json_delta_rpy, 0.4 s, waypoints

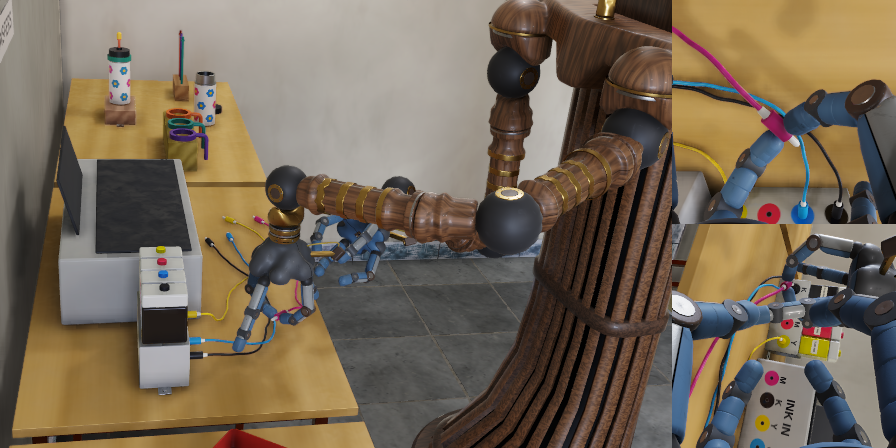R 620 49 125, 75 60 -28, 59 -43 68, 65, tips 0 -42 179, 43 0 179, 0 42 179, -42 0 178. L 766 165 70, 0 -1 -100, -63 77 0, 9, tips 0 14 162, 128 0 172, 0 -15 162, -128 0 172. Base. Camera 1213 1594 959, -33 -85 -41, -94 32 9

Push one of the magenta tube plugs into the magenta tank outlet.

{"right": {"position": {"x": 23.3, "y": 17.8, "z": -9.6}, "grip": 0.29, "thumb": {"thumb_x": 0.0, "thumb_y": 5.0, "thumb_z": 0.0}, "index": {"index_x": -4.0, "index_y": 0.0, "index_z": 0.0}, "middle": {"middle_x": 0.0, "middle_y": -4.0, "middle_z": 0.0}, "ring": {"ring_x": 3.0, "ring_y": 0.0, "ring_z": 1.0}}, "left": {"position": {"x": 0.0, "y": -0.1, "z": -0.2}, "rotation": {"roll": 0.0, "pitch": 0.0, "yaw": -0.2}, "grip": 0.00, "thumb": {"thumb_x": 0.0, "thumb_y": -5.2, "thumb_z": -3.7}, "index": {"index_x": 1.5, "index_y": 0.0, "index_z": -0.7}, "middle": {"middle_x": 0.3, "middle_y": 7.0, "middle_z": -4.3}, "ring": {"ring_x": -1.6, "ring_y": 0.0, "ring_z": -0.7}}}
